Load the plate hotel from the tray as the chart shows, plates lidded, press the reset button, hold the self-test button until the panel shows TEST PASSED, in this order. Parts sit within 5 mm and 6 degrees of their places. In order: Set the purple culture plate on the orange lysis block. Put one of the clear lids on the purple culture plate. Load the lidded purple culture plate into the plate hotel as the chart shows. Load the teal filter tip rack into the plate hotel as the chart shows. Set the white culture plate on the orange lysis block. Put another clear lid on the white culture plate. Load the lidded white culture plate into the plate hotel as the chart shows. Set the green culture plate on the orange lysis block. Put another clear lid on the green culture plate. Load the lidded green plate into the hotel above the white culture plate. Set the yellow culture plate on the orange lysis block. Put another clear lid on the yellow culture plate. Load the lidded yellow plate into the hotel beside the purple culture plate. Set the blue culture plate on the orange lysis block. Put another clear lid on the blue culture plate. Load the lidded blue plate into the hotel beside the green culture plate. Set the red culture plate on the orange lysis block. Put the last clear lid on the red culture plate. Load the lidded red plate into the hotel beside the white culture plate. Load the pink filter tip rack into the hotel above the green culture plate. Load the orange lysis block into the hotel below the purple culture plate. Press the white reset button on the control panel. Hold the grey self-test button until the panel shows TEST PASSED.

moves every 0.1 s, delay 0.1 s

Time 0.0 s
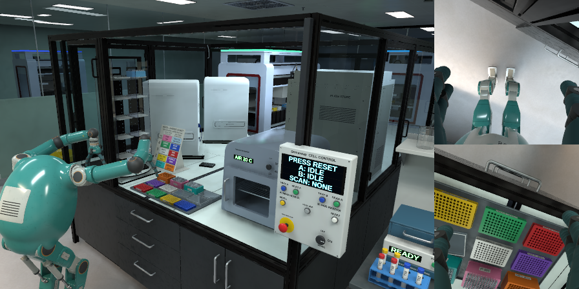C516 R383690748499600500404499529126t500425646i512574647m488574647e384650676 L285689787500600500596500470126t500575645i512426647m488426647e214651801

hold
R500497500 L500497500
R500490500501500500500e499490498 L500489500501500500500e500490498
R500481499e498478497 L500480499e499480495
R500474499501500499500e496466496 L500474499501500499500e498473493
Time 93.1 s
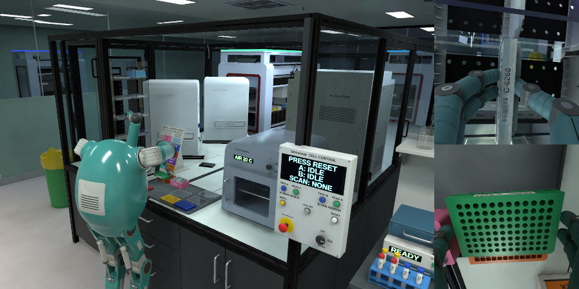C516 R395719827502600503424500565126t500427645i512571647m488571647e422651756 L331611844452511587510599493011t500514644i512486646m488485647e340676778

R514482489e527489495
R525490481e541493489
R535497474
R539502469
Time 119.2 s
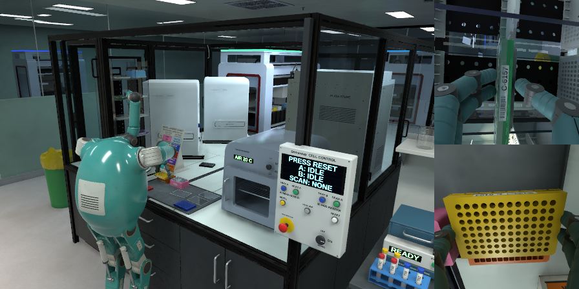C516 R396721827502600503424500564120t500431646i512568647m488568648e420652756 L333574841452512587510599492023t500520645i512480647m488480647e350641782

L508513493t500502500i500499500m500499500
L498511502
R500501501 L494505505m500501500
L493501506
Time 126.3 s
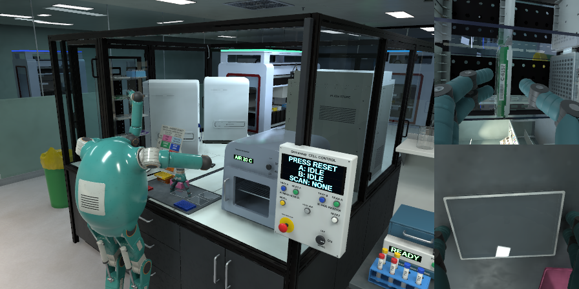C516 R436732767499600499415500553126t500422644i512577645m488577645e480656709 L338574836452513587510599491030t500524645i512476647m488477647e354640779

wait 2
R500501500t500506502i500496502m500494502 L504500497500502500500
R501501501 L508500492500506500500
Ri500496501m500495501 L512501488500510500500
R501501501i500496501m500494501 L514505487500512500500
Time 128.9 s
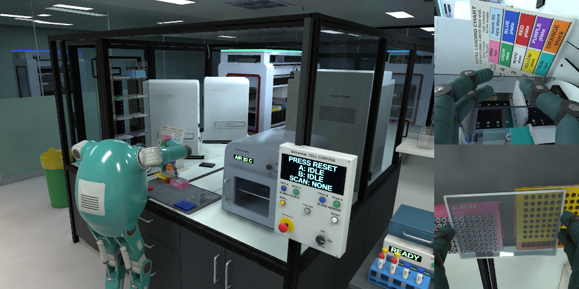C516 R409713816500600503423498564123t500429646i512569647m488569647e444650749 L361674828545514588498599485030t500524645i512476647m488477647e303719734

R475502519504500500500 L520544481497517501500
R484501512 L524543481497518501500
R492501506 L527542482497518501500
R498500502501500500500 L527541484497517502500
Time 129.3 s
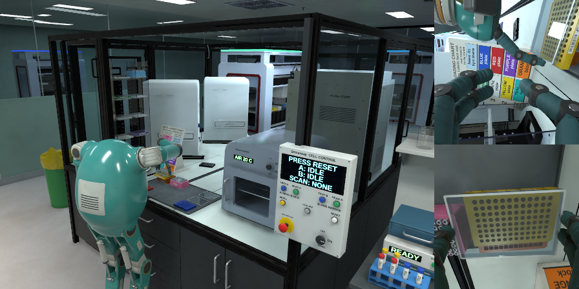C516 R397714825500600508423495564123t500429646i512569647m488569647e430650754 L370695819566519573492598482030t500524645i512476647m488477647e287720729

L527540485497517502500
R501500500501500500500 L525536487497516501500
L518528491497512501500
L511518494498508501500
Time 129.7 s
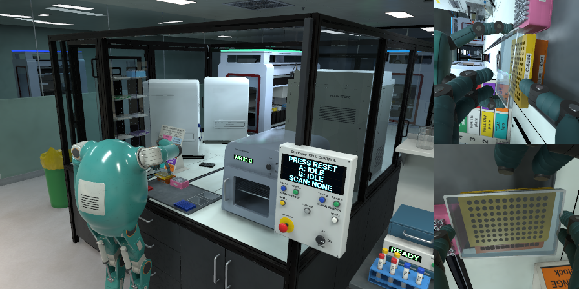C516 R396714826500600509423495564123t500429646i512569647m488569647e430650754 L382712812581523553486597481030t500524645i512476647m488477647e277717737

L506508497
L502502499
hold
hold
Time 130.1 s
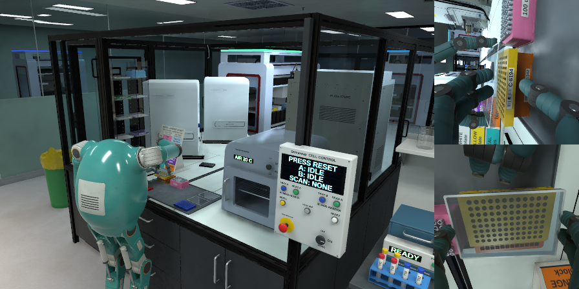C516 R396714826500600509423495564123t500429646i512569647m488569647e430650754 L385717810585524547484597480030t500524645i512476647m488477647e275715741

R499503501
R499506501499500500500
R499508501
R499507501499500500500 L500500500
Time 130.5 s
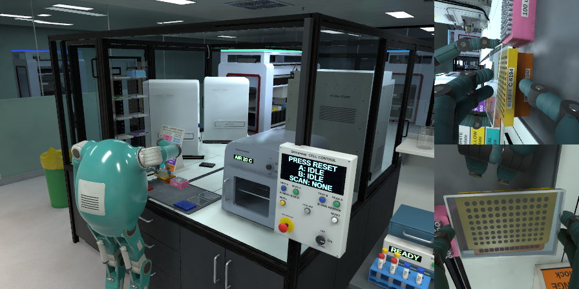C516 R396716826500600508423495564123t500429646i512569647m488569647e428651754 L385717810585524547484597480030t500524645i512476647m488477647e275715741

R500504501
R499502501
R498501502
R498501503
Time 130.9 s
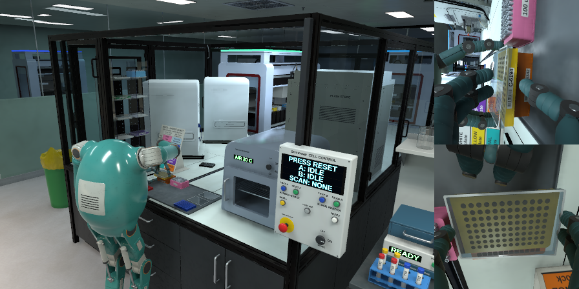C516 R396717827500600507423495564123t500429646i512569647m488569647e427652755 L385717810585524547484597480030t500524645i512476647m488477647e275715741

R499500504
R501500505499500500500
R501502505498500500500
R500504503496500500500
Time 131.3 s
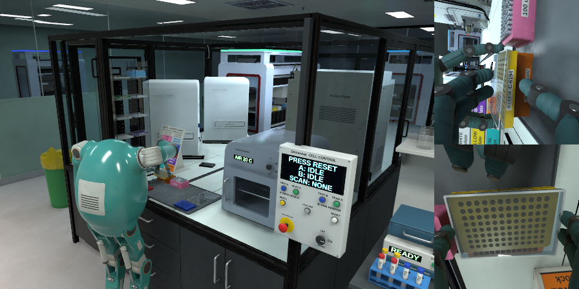C516 R395718828500600506423496564123t500429646i512569647m488569647e424651755 L385717810585524547484597480030t500524645i512476647m488477647e275715741

R500504502496500500500
R500503502496500501500
R500503501
R500502501499500500500
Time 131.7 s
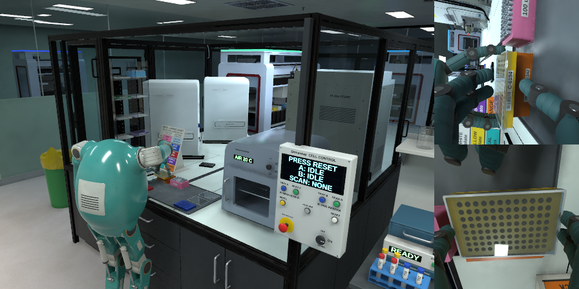C516 R396719829499600500424499564123t500429646i512569647m488569647e414651757 L385717810585524547484597480030t500524645i512476647m488477647e275715741

hold
R500501500
R500501500500500500500
hold
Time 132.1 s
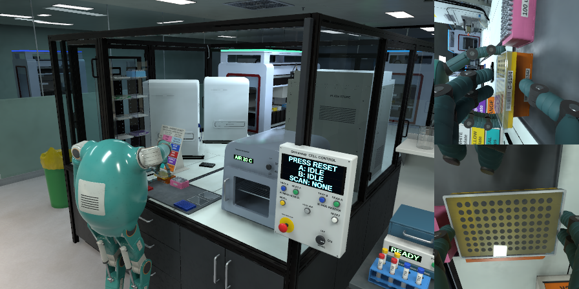C516 R396719829500600499423500564123t500429646i512569647m488569647e412650757 L385717810585524547484597480030t500524645i512476647m488477647e275715741

hold
Rt500516504i500487503m500485503
Rt500505501i500496501m500495501
R500499500t500499500i500501500m500501500
R500496500t500498500i500502500m500502500 L500500501
R500489501t500497500i500504500m500504500 L502502505
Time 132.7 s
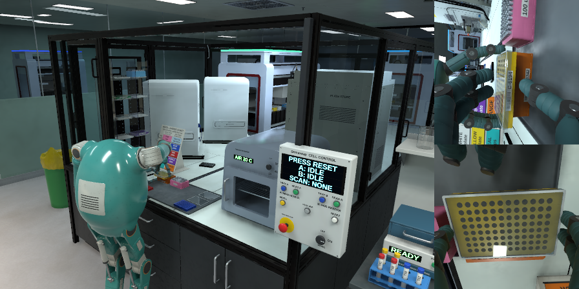C516 R395719829500600499424500564126t500427645i512570647m488570646e412650757 L385717810585524547484597480030t500524645i512476647m488477647e275715741

R501483500t500497499i500504499m500504499 L505504509
R507481495t500494497i500506497m500507497 L507506513500501500500
R514483488e541494495 L509508516
R525492479i500504498e554498489 L509507515
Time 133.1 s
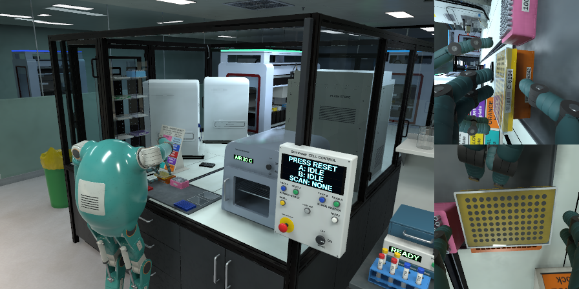C516 R397713828500600500423500564126t500423644i512575646m488575645e418648757 L387719814585524547484597480030t500524645i512476647m488477647e276714745

R533500471 L509504513
R537504465500504500500m500501500 L508502510
R537503462500509500500 L507502508
R531503459500518500500 L504501504
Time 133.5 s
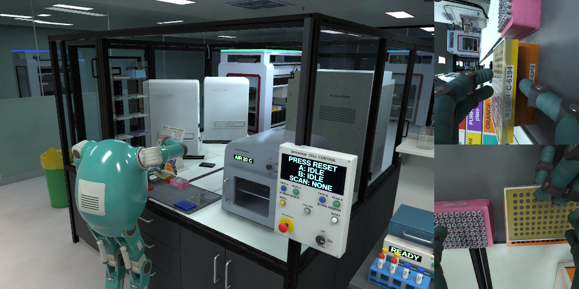C516 R410712817500600500425500566126t500420642i512579644m488579643e443649749 L391721820585524546483597480030t500524645i512476647m488477647e279713751

R524502458500528499500 L502500501
R518502460500534499500 L500500500
R514501464499535499500e526500476
R512501466499536499500
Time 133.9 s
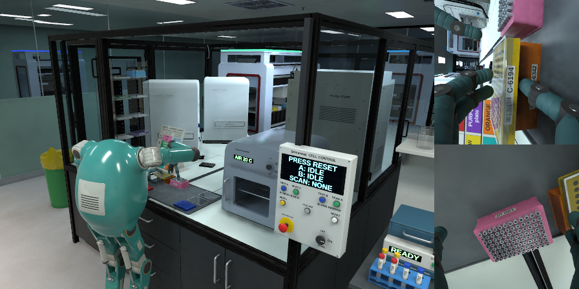C516 R422713799502600501456500590126t500419642i512579644m488579644e462651736 L392721821585524546483597480030t500524645i512476647m488477647e280712752

R511501465499536500500
R511501465500536500500
R512501466499536499500
R512501466499536499500
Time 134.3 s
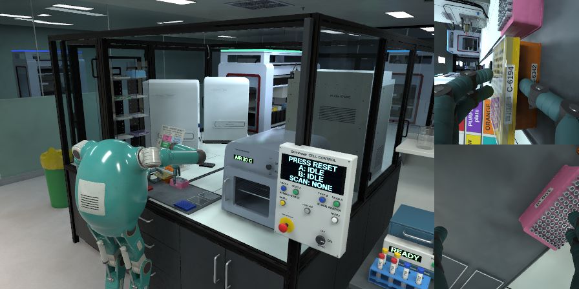C516 R427713783503600500509500600126t500419642i512579644m488579644e472652725 L392721821585524546483597480030t500524645i512476647m488477647e280712752

R511501466499535499500
R511501465499535500500
R512501465499536500500e515496472
R512501466498536500500e514494472
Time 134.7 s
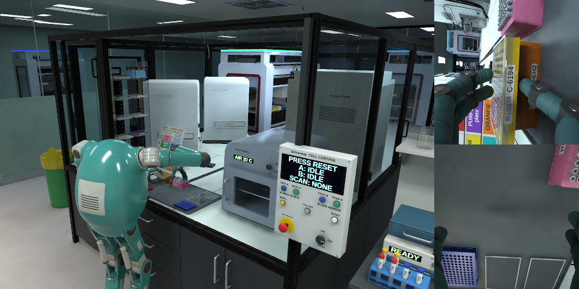C516 R432713767504600497560501580126t500419642i512579644m488579644e479653713 L392721821585524546483597480030t500524645i512476647m488477647e280712752

R512501465498536500500
R512501465498536500500
R512501465498536500500
R512502465498536500500
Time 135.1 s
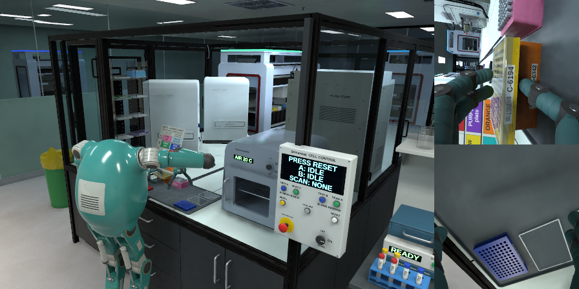C516 R438713752501600493593501537126t500419642i512579644m488579644e485650699 L392721821585524546483597480030t500524645i512476647m488477647e280713752

R512501466498536500500
R512501466498535500500
R512501466499535500500
R511501467499534501500
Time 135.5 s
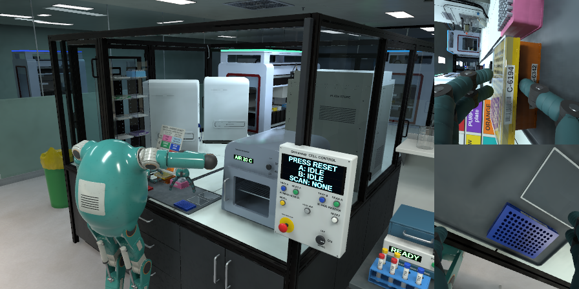C516 R443714736497600491598501482126t500419642i512579644m488579644e489645682 L392721821585524546483597480030t500524645i512476647m488477647e280713752

R510501469498531501500
R508500476498524500500
R506500484499516500500
R503500492500508500500
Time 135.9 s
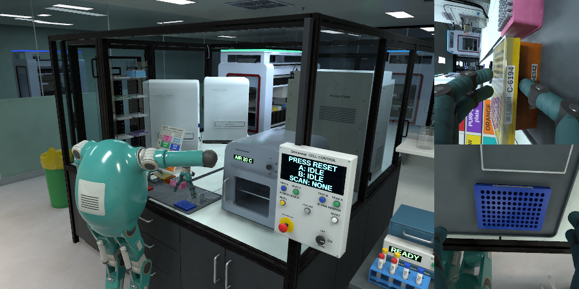C516 R447714723493599491580500440126t500419642i512579644m488579644e488634667 L392721821585524546483597480030t500524645i512476647m488477647e280713752

R501500498
hold
hold
R500506500501500499500t500503502m500499500 L500500500501500499500t500495500i500505500m500505500
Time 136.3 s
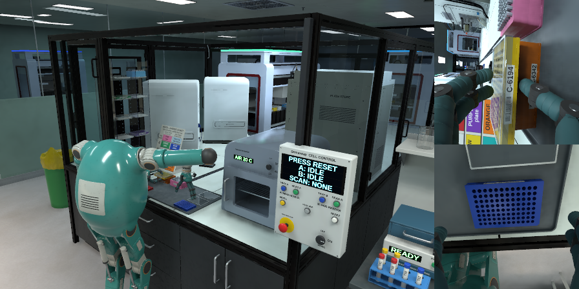C516 R448714721492599492575500434126t500419642i512579644m488579644e488632664 L392721821585524546483597480030t500524645i512476647m488477647e280713752

R499513499502500498500t500508504i500496502m500495502 L500500500502500498500
R498521499503499497500t500504502i500497502m500497502 L500501500502500498500t500495500i500505500m500505500
R497527499504499497500t500505502i500496501m500497501 L500501500502500498500t500495500i500506500m500505500
R498526499503500498500t500512504i500491503m500491503 L500502500503500499500t500495500i500505500m500505500
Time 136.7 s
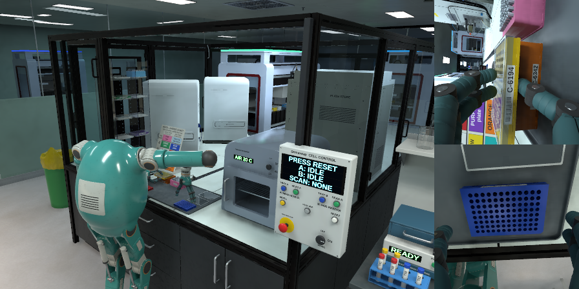C516 R448721721496600495576500435126t500425645i512576645m488576645e488635665 L392721821586521547486597483020t500519645i512481647m488481647e280713752

R499522499502500498500t500499500i500498501m500499501 L500501500503500499500t500495500i500506500m500505500
R500516500i500502500 L500500500501500499500t500499500i500506500m500500499
R500512500i500504499 Lt500497499i500502499m500502499
R500507500 Lt500491496i500506497m500507497
